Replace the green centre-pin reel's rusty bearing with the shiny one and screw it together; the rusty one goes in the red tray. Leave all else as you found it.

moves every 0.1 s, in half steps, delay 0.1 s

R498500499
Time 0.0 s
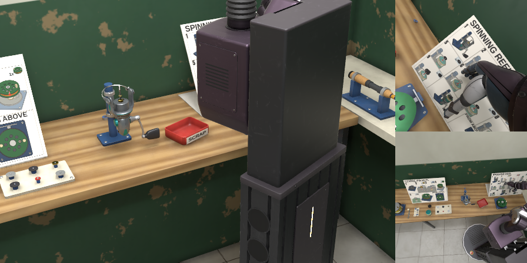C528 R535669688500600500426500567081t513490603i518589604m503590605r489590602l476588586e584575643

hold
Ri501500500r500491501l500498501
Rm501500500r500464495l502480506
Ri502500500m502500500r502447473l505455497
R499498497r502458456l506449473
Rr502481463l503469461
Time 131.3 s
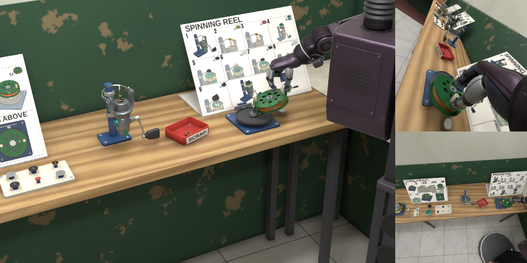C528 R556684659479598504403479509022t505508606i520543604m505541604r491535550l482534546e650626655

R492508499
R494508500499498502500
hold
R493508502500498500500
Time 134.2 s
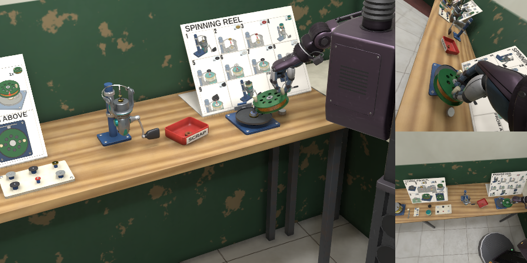C528 R559686660492600503401492509006t510523605i519543604m505541604r491535550l482534546e649625655

R499504497499500497500t504520494i499496498m499497498l501500499
R501504498500500496500i499495498l501500498
R500504500500500496500m500498499r500501498
R500504500500500496500i499493497l500501499
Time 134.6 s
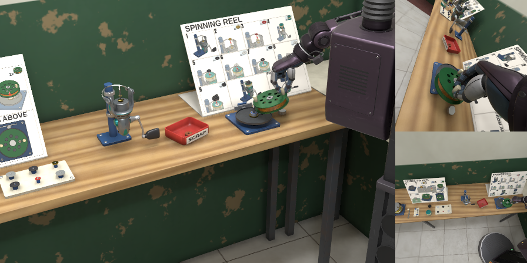C528 R560686659495600502401495509004t510525605i519545604m504540603r491536548l482534544e649625656

R501502498500500496500t503518494
hold
hold
hold
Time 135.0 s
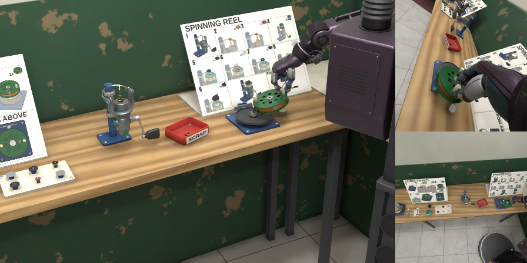C528 R560686660498600502400497509002t511527605i520545605m505539602r491536547l482535543e648625656

Rt502516495i497491496
Rm500500501
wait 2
R505500498
R510498497
R514496497t501512496m500501500
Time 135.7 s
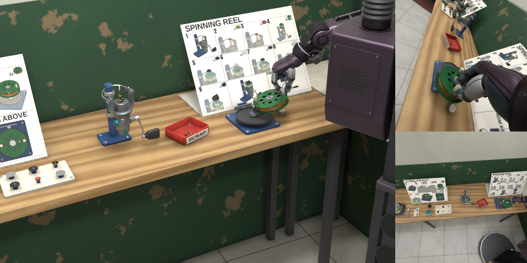C528 R561686660497600502400497509002t510528604i519546605m505539603r491536547l482535543e649625656

R514494497499500502500t502509497i499491497m500502500
R511494498498500510500
R509496499498500516500t503509498
R507496498497500520500m500499499
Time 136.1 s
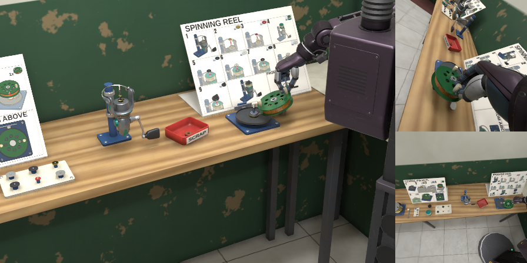C528 R563686659495600502401495509002t509530604i520547605m505541604r491536547l482535543e652624654

R503496497497500520500
R503496499496500522500
R501496498498500523500
R503496499498500523500
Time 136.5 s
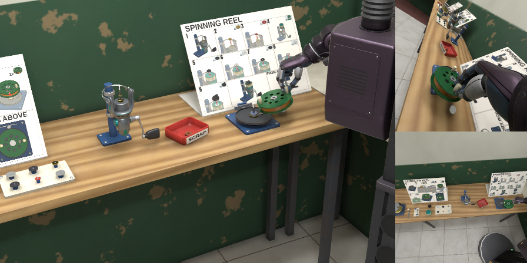C528 R564685659481598499402481509002t509530604i520547606m505542604r491536547l482535543e657624651

R501496496497500520500
R501498498498500512500t505508498i497490496m500499500
R499498497
Rt505509497i497489495m500498499
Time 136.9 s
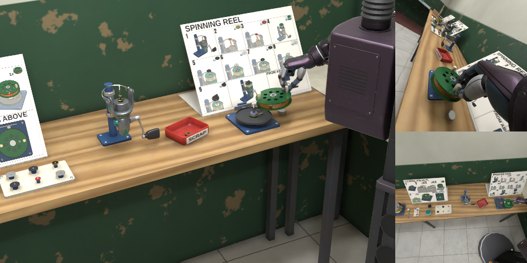C528 R564684660468595497406468510002t509530604i520547606m505542604r491536547l482535543e660624649

Rt505510497i497487494m500497499
Rt505512496m500497498
Ri498488495
Ri499489496m500498499
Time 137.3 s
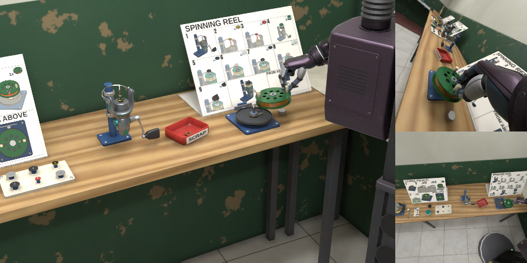C528 R564684660468595497406468510002t509529604i519547605m505540604r491536547l482535543e660624649

Ri499489495
Ri498486494
hold
hold
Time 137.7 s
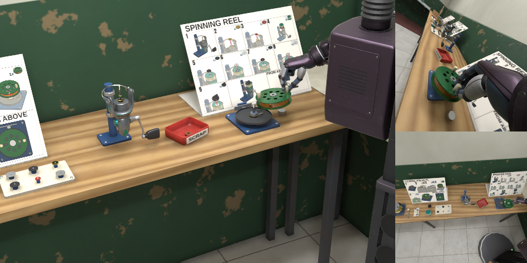C528 R564684660468595497406468509001t509530604i521546605m505540604r491536547l482535543e660624649

hold
Rt506511497
R498498495
hold
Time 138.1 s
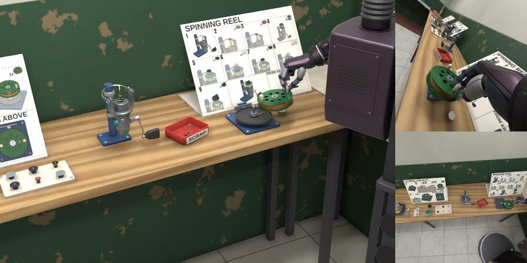C528 R564684660468595497406468509000t509530604i523545605m505540604r491536547l482535543e660624649

hold
Rt507511497
hold
hold
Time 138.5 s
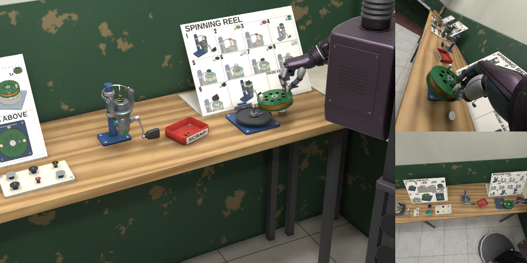C528 R564684659468595497406468509000t509530604i523545605m505540604r491536547l482535543e660624649

hold
hold
hold
Rt508512497e501506496
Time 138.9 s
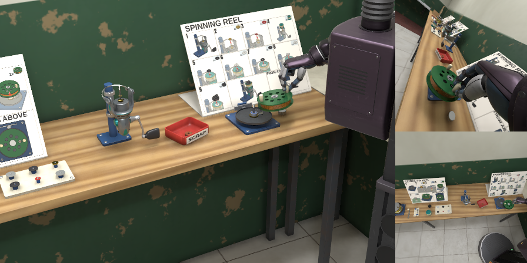C528 R564684659468595497406468509000t509530604i523545605m505540603r491536547l482535543e660624649

hold
Re501504496
Re501502496
hold
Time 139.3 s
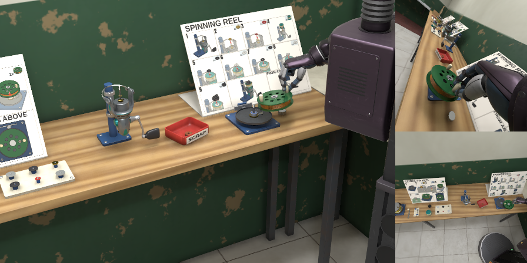C528 R564684659468595497406468509000t509530604i523545605m505540603r491536547l482535543e660625649

Re501502498
hold
hold
Re501500498
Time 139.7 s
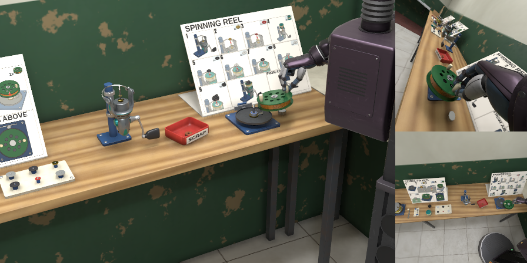C528 R564684659468595497406468509000t509530604i523545605m505540603r491536547l482535543e660626649

hold
hold
hold
hold
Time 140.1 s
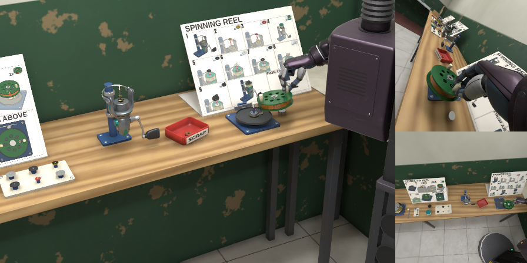C528 R564684659468595497406468509000t509530604i523545605m505540603r491536547l482535543e661626649

hold
R497500497
hold
R504500501
R518504509500500504500e512496492
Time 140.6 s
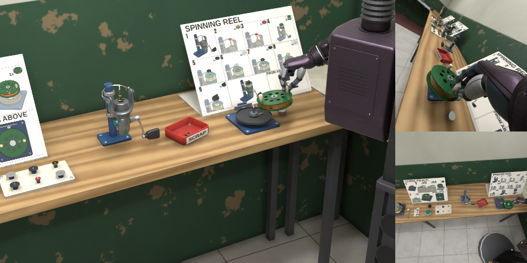C528 R564684659468595497406468509000t509530604i523545605m505540603r491536547l482535543e660626649

R530510518e518492487
R536514522500500506500e544594446
R538514525500500506500e521500484
R542508529501500509500e524494481
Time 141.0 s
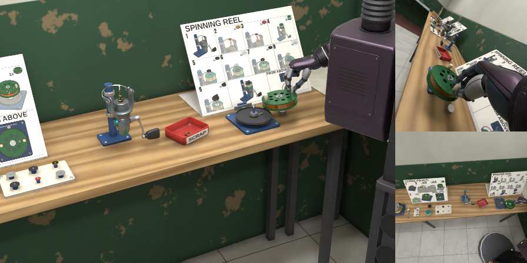C528 R569688663466594498406466509000t510530604i523545605m505540603r491536547l482535543e664626647

R551510534500502511500t508512496i494489495
R554524533500500511500
R547518529501500509500
R540514524500500506500i498489495m500500499
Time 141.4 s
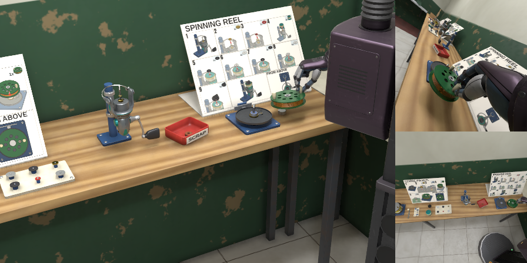C528 R578689669461592498408461509001t511529605i519547606m505539603r491536547l482535543e668626643

R538514523500500506500t505513496m500501501
R539514526500500506500t504513496i498487494
R539514526500500506500t503512496i497485494
R539512526500500506500
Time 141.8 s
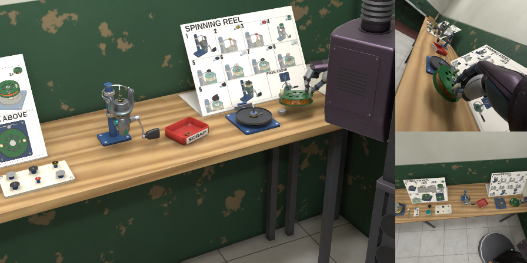C528 R586692674457590498410457510001t512530604i521548606m505540603r491536547l482535543e671630640

R538512525502500505500t505511497i496486494m500498498
R538514525502500505500e507536481
R533520521500500504500e514540475
R520528514t506512496i497489495m500499500e499538491
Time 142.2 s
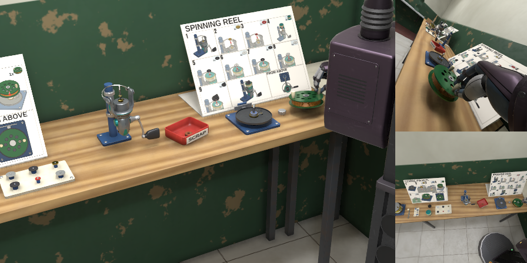C528 R594695680453588499412454509001t510529604i521547606m505539603r491536547l482535543e673637637

R509532505t506512496i497488494m500499499e491518507
R502528501e502526488
R498522499e498530495
R498518499e497526497
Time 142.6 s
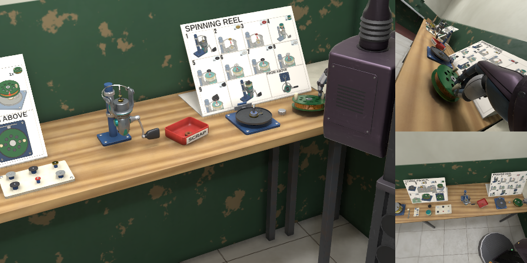C528 R597702682453588498412453509001t511529604i520547605m505539602r491536547l482535543e674644636

R498514499t504512496i498488495e496516499
Re498514495
Re501526487
Rt504510497i496486494e502598456
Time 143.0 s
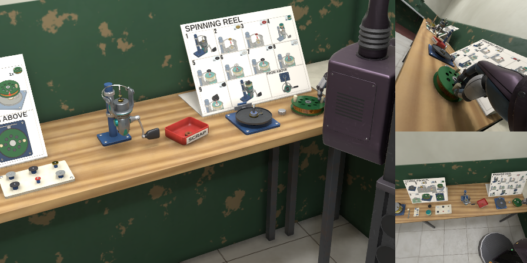C528 R597705682453588498412453509000t512530604i521548605m505538602r491536547l482535543e674649635

R499500497499500502500e498586461
Re439602425
Re432566442
Re429524456
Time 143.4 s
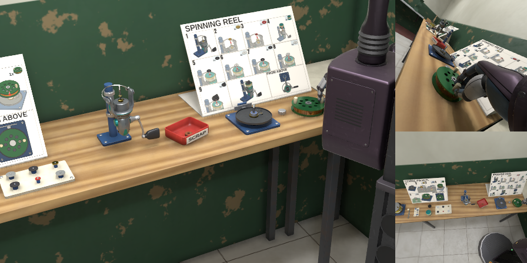C528 R597704681452588499413452510000t511530604i521548606m505538602r491536547l482535543e676660631

Re429526456
Re429528456
Re429528456
Re429528456
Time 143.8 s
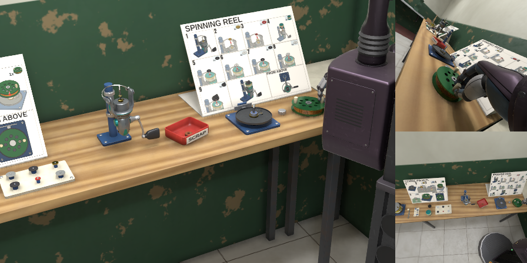C528 R597704681452588498413452510000t511530604i521548606m505538602r491536547l482535543e676660631

Re429528456
Re429528456
Re497460518
hold
Rt503509497i497489495
Rt501504499i499495498
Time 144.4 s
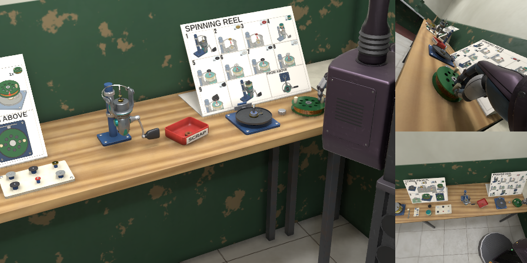C528 R597705681452588498413452509000t511530604i521548606m505538602r491536547l482535543e675655633

Rt500499500i500501500m500501500
Rt500497500i500502500m500503500
R498500499t500495500i500504499m500505500
Rt501489500i500509499m501515502r500498502l500498502
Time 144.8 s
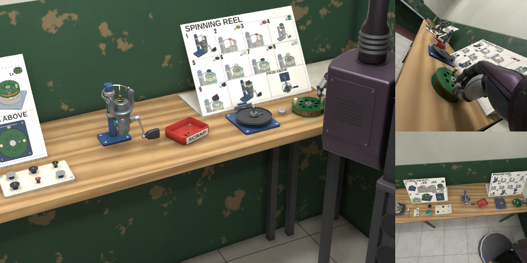C528 R597705682452588498413452510003t511529604i521550606m505539602r491536547l482535543e675655633

Rt502487500i499509499m501517503r500499502l500499502
Rt502487501i499505500m500512503r500498505l500498505
R500502500501500498500t502487502r500500504l500500503
R498500499503496493500t501500501i500499501r500500503
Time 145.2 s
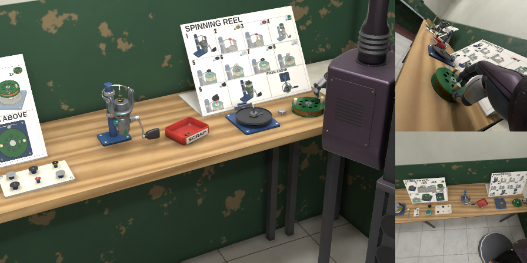C528 R597705682452588498413452510026t512519604i520559605m506556604r491535550l481534545e675655633

R495498496504490484500t500505500m500501500r500500502l501500501
R494498493506486479500i500499500l501500501
R495498496507486477500r500500502l500500501
R495498496506486479500l500500501
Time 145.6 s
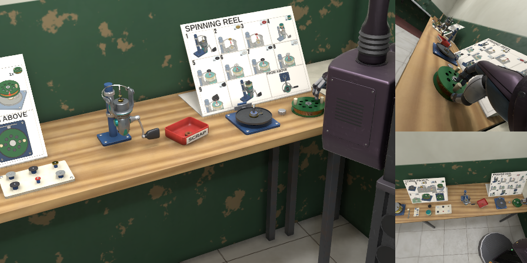C528 R597705681460592498408460503026t513519604i520558606m505557605r492534553l482533548e674651636

R495498496505488481500l500500501
R497498497502494488500r500499501
hold
hold
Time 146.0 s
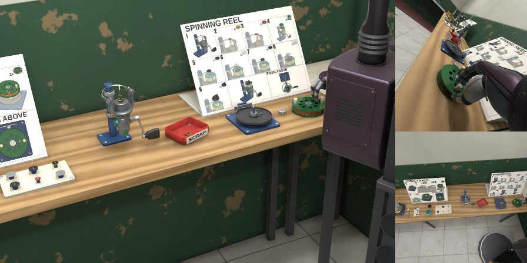C528 R596705681472596499404472495024t513520604i520557605m505558605r492534555l482533549e672648639

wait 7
R500500500
hold
hold
hold
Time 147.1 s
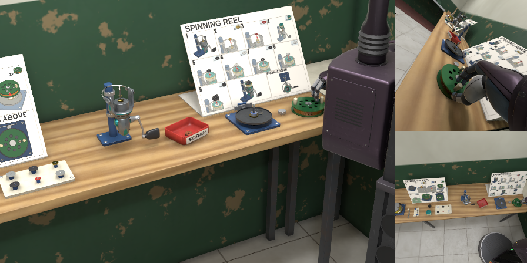C528 R597705681472596498404472495024t513520604i520557605m505558605r492534555l482533549e672648639

R501498498501496498500e496490505
R503498499501494498500e495488507
hold
hold
R498498499
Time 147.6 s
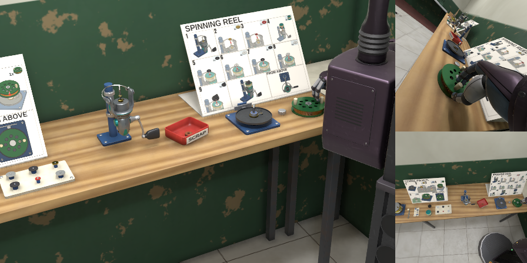C528 R597705681473596498404473493024t513520604i520557605m505558605r492534555l482533549e672646639

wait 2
Rt500504500i500495500m500496500l501499501
hold
Rt500504500i500495500m500496500
Rt500504500i500495500m500495500
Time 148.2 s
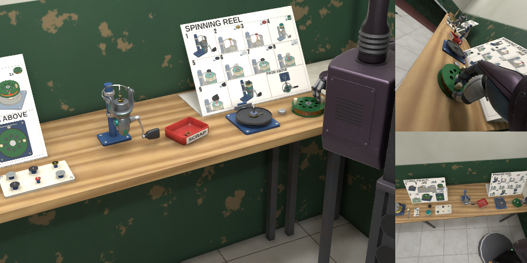C528 R597705681473596498404473492017t513524604i520553605m505554605r492533555l482533550e671646640

Ri500495500
Rt500504500i499500500m500495500
Rt500504500i500502500m500495500
Rt500504500i500502500m500495500
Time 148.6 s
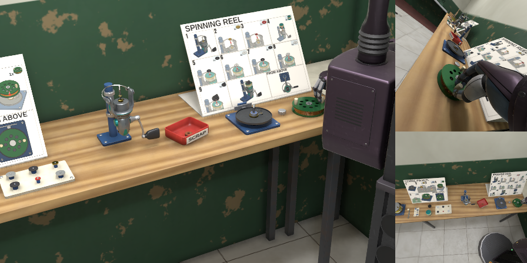C528 R597705681473596498404473492009t513528604i520551606m505549605r492533556l482533550e671646640

Rt499504500m500501500
Rt500503499i500497499m500499499
Rt500507498i499495499m500496498r500501498l500500498
Rt501508496i499494498m500494497r500500497
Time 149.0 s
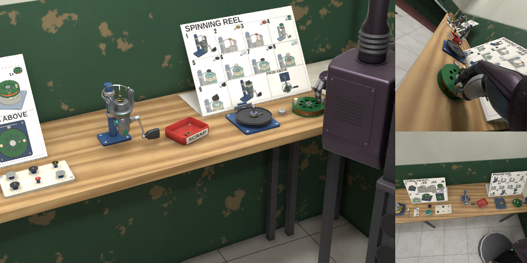C528 R597705681473596498404473492006t513531604i520551605m505547605r492534555l482533550e671646640

R498494499t501508497l501500498
R498484499t501509497i499494498r500500498l501500498
R497470497m499496499r500500498
R491458495r500500498l500500498
R488450493r500500498l500500498
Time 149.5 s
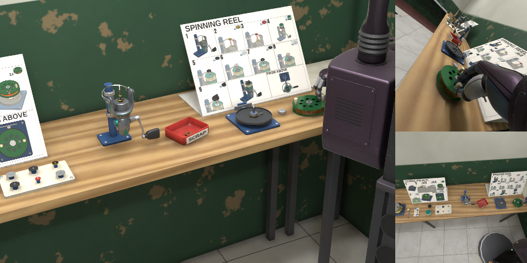C528 R597702681473596498404473492004t513532604i520551605m505546604r492534552l483533547e672646639

R486446492i498492498r500500498
R484444492t502509497i498491497r500500498l500501498
R483442494t502511496i498489496r500501498
R485448494t503511496
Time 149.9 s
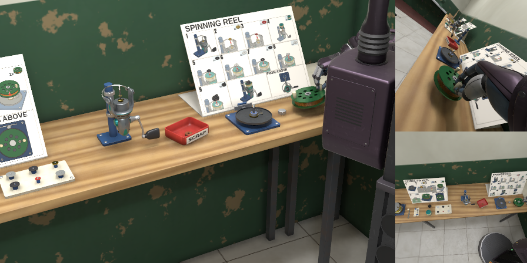C528 R594692680473596498404473493001t512533603i520551606m505542604r492533550l482533545e673646638

R487458495t503511496i498488496r500501499l500501499
R491472495r500501499
R495486496
hold
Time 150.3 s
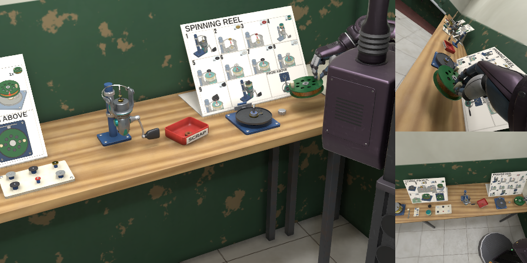C528 R592683679473596498404473492001t512533603i521551606m505542604r492535548l482534543e673645638

hold
Rr499501499
hold
hold
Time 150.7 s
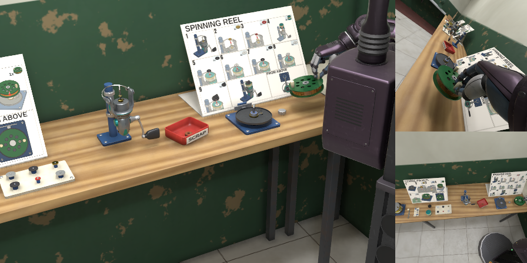C528 R592683679473596498404473492001t512533603i521551606m505542604r492535548l482534543e673645638

hold
R481498493499498504500e493482508
R464496486498494506500t504511496i497487495l500501500
R451496483499494508500
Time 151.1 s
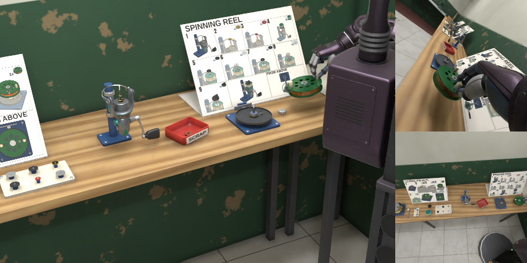C528 R590682678472596497404472492001t512533603i521551606m505542604r491536547l482535543e672644639

R447498482499492508500
R447496482499492508500
R445496481499492508500t504511496m500500501
R444496479499492508500
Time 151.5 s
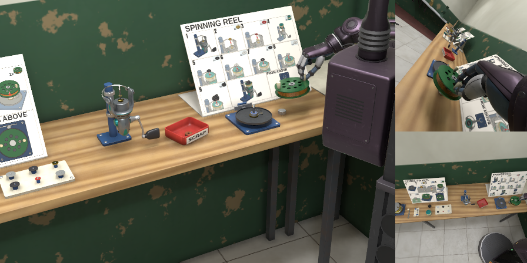C528 R579682675467594494407467487001t512533603i521551606m505542604r491536547l482535543e668640643

R446496479499492508500
R445496481499492508500
R445496481499492508500
R445496481497492507500
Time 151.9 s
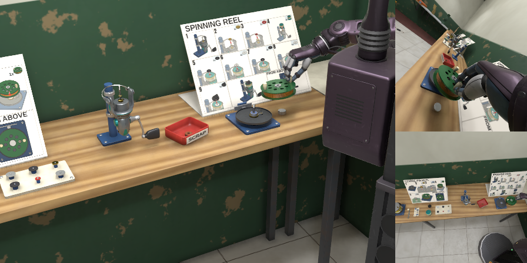C528 R566682671462592491410461481001t512533603i521551606m505543605r491536547l482535543e660637650

R446496479497492507500
R446496479499492508500
R448498480498492510500
R454506485499494508500
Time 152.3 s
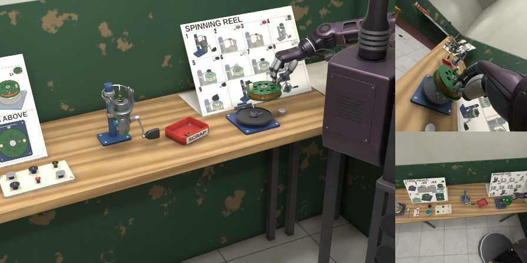C528 R556681667459590488413457477001t512533603i521551606m505543605r491536547l482535543e653635653

R464516486500496506500
R478522491
R491524495499498502500
R499514497
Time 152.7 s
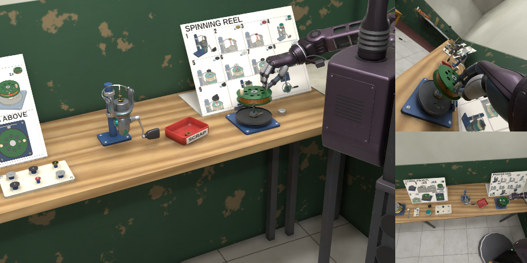C528 R550685665456589486415454475001t512533603i521551606m505543605r491536547l482535543e647636657

Rt505511496i497486494
hold
hold
Ri497488495
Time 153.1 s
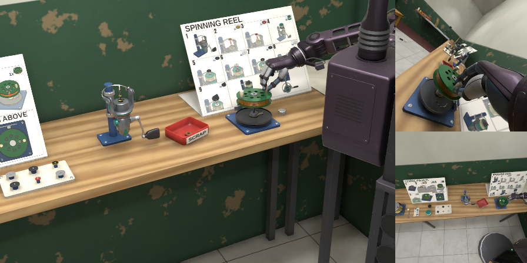C528 R550686665456589486415454474001t512533603i521551606m505543605r491536547l482535543e646637657

hold
hold
hold
hold
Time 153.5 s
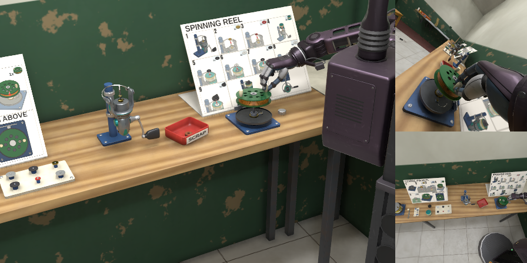C528 R550686665456589486415454474001t513533603i520551606m505543605r491536547l482535543e646637657

R501508496509500499500
R501518496515500499500
R501520496513500499500
R500516496
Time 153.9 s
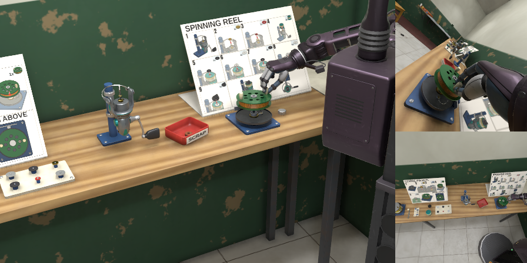C528 R550689665456589492415456471001t513533603i520551606m505543605r491536547l482535543e647637657

R497510497
R497506497
R499504497t504510496i498486495m501501500
hold
